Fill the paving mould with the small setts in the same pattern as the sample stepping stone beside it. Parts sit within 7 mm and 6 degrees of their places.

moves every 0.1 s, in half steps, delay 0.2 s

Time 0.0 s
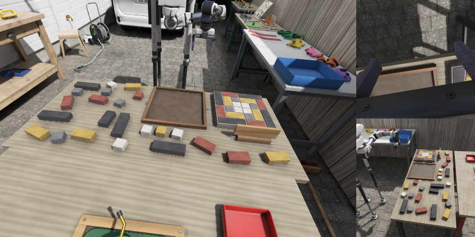C543 R544597518501600500600499495110e580557600

hold
B504498500
B513494498
B526487496
B538481494
B548475494
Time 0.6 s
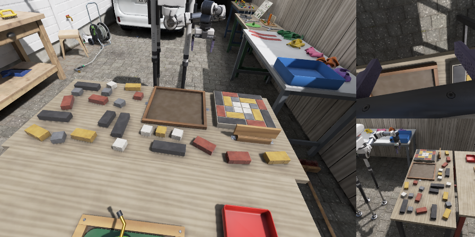C543 R543597516501600500600499494110e579557598

B555472493
B559471492
B558471492
B554473493
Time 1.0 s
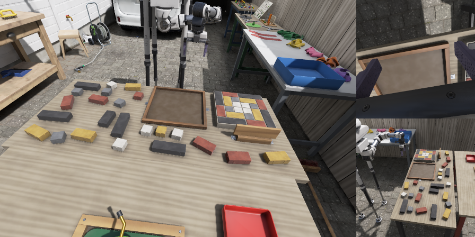C543 R530597499501600500600499493110e568557579

B546476494
B536482495
B524488496
B511495498
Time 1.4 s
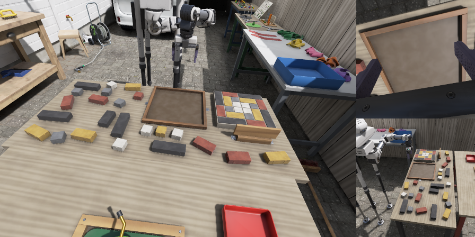C543 R513597474501600500600499490110e553557556

hold
hold
hold
hold
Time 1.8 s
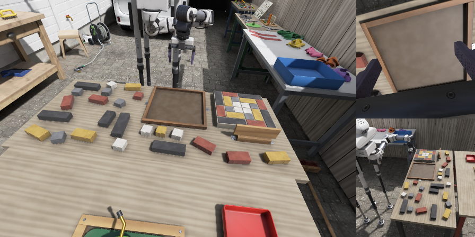C543 R510597470501600500599499490110e549557550

hold
hold
R484502502500496500460
R465506502500488500460
R436512503500480500460
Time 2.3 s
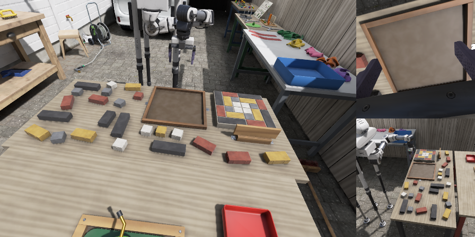C543 R510597470501600500599499490110e549557550

R415514502500474500500
R400516503500468500500
R391518504501466501460
R390520505501466501470
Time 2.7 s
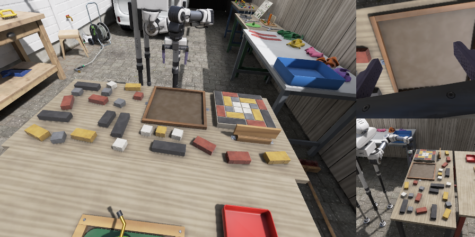C543 R498599470501600500600499502100e548555545

R390520505501466501500
R390518505500464500500e463468431
R388518504499464501500e456470427
R388518504499464501500e454500415
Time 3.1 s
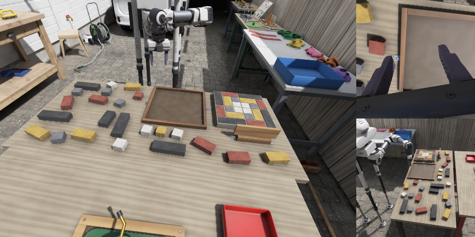C543 R476603471501600501597499526059e543550533

R390520505501464501500e449508409
R391520504501464501500e439496413
R391518504500466500500e433502414
R388518504499466501500e429518412
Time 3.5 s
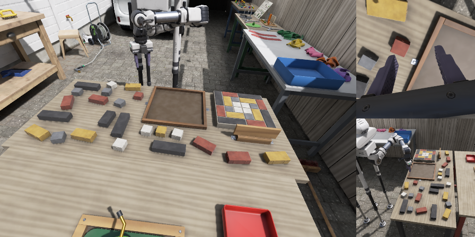C543 R453607473501600500587499549056e533548516

R388520504499464501500e419512417
R390520505500464500500
R390518505500464500500
R390518505501466501500
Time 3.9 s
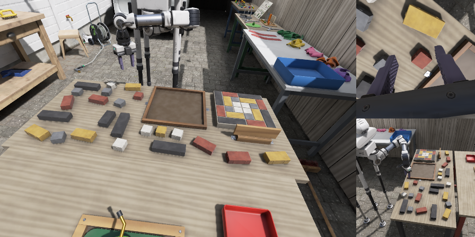C543 R431611473501600500572500569056e518548498

R391518504499466501500e403514442
R391518504499464501500e400528445
R390520505500464500500e399526452
R388520504500464500500
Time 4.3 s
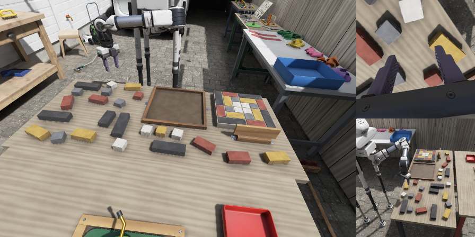C543 R408614475501600500554499584056e498547486

R391522504499466501500
R394528503499466501500
R398538502500468500500
R414554503500474500500
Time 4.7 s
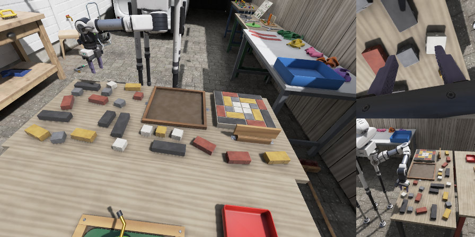C543 R386619476501600500531500595056e476551478

R434564503499480501500
R462558502499488501500
R483542500
R496522499499498501500
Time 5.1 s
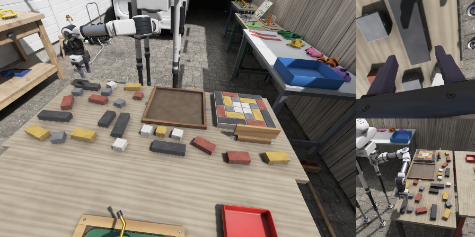C543 R368629477501600500512500599056e458556475

hold
hold
hold
R499510501
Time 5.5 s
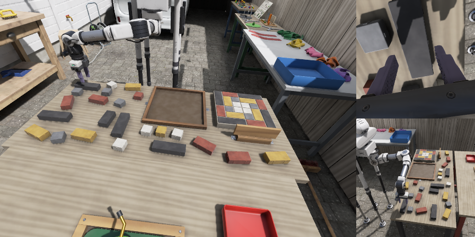C543 R366634477500600500509500600056e455559475

R494522503501502501500
R494536503
R496540501
R499536501
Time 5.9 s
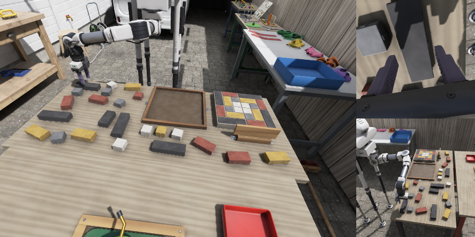C543 R365637477500600500510500599056e455560475

R499526501
R500514500
hold
hold
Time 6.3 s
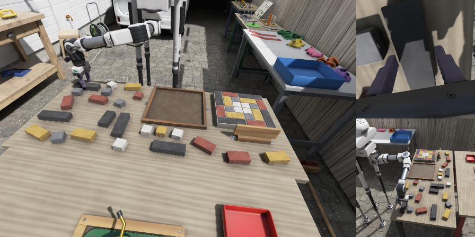C543 R365644477500600500510500599056e454564474

hold
R500500500501500499460
R500500500501500499460
R499500501500500500460
R500500503500500500460
R500500503500500500490
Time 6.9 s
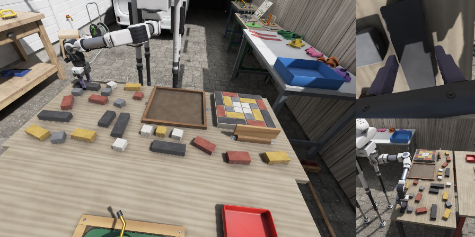C543 R365644477500600500510499599050e454564474

R500500500500500500490
R500492500500500500490
R500478500
R504456499500502500500
R513434498500506500500
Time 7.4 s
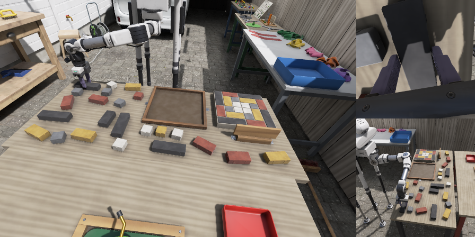C543 R365644477500600500510500599049e454564474

R534426494499514501500
R562436490499524501500
R586456488500534500500
R595474488501538499500
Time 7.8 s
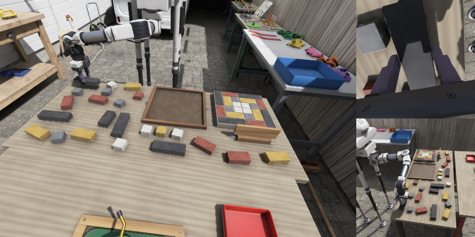C543 R368633477500600500515500599049e458558475

R597486488500540500500
R597494488500538500500
R599496487500538500500
R596498487500538500500
